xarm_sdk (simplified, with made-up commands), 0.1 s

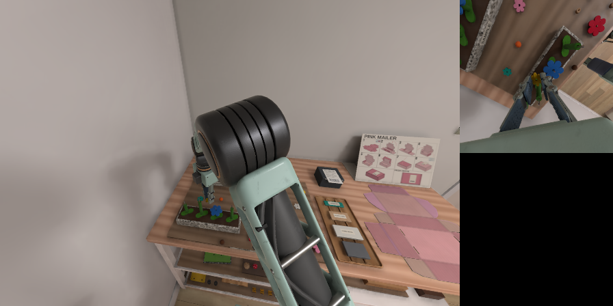R 419 354 158, 1 0 -100, -59 -81 -1, 22. Base. Camera 5 156 720, 79 19 -58, 24 -97 0
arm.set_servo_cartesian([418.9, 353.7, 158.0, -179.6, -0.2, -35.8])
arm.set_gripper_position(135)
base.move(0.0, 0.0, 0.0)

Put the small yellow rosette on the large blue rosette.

arm.set_servo_cartesian([400.1, 324.2, 166.8, -180.2, -0.2, -28.6])
arm.set_gripper_position(119)
